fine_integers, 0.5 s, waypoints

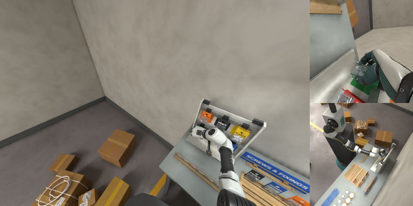R 647 -47 79, 61 -17 -77, 6 98 -17, 41, tips 14 18 124, 21 69 124, 4 78 125, -13 74 121, -28 72 109. Base. Camera 71 35 751, 72 35 -60, 43 -90 0
64692,-4657,7866,56,24664,-2399,4066,1397,1807,12423,2094,6920,12412,381,7824,12538,-1300,7409,12128,-2750,7204,10912,0,0,0

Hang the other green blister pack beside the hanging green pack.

64607,-4612,7696,54,24688,-2400,5775,1479,1076,12426,2097,8120,12514,363,8589,12543,-1311,8348,12134,-2651,8231,10913,4,-5,-1
